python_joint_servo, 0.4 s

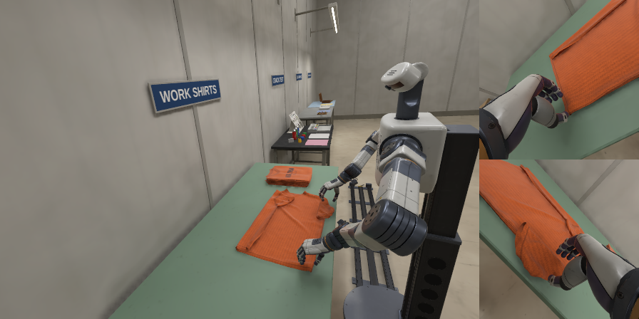R joints 21 65 -76 131 -10 -48 72, 358 -175 63, 14 7 -99, 91 39 16, 50, tips 15 14 124, 21 79 125, 4 79 125, -12 80 122, -28 81 110. L joints 40 83 -102 128 -23 -50 110, 344 338 56, 14 0 -99, -99 -5 -14, 34, tips 15 -22 124, 21 -72 126, 4 -71 125, -13 -72 122, -27 -73 110. Torso joints 799. Base. Camera 161 1076 795, 51 -79 -33, -86 -51 -11
right.servo_j([0.372, 1.129, -1.331, 2.281, -0.180, -0.836, 1.253])
right.gripper.move(0.050)
right.move_thumb(0.015, 0.014, 0.124)
right.move_index(0.021, 0.079, 0.125)
right.move_middle(0.004, 0.079, 0.125)
right.move_ring(-0.012, 0.080, 0.122)
right.move_little(-0.028, 0.081, 0.110)
left.servo_j([0.691, 1.449, -1.781, 2.237, -0.404, -0.867, 1.911])
left.gripper.move(0.034)
left.move_thumb(0.015, -0.022, 0.124)
left.move_index(0.021, -0.072, 0.126)
left.move_middle(0.004, -0.071, 0.125)
left.move_ring(-0.013, -0.072, 0.122)
left.move_little(-0.027, -0.073, 0.110)
torso.move(0.799)
base.move(0.000, 0.000, 0.000)

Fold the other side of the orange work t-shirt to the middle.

right.servo_j([0.321, 1.092, -1.339, 2.211, -0.260, -0.790, 1.277])
right.move_little(-0.028, 0.082, 0.110)
left.servo_j([0.703, 1.393, -1.848, 2.173, -0.468, -0.880, 1.981])
left.move_index(0.021, -0.071, 0.125)
left.move_little(-0.027, -0.074, 0.110)
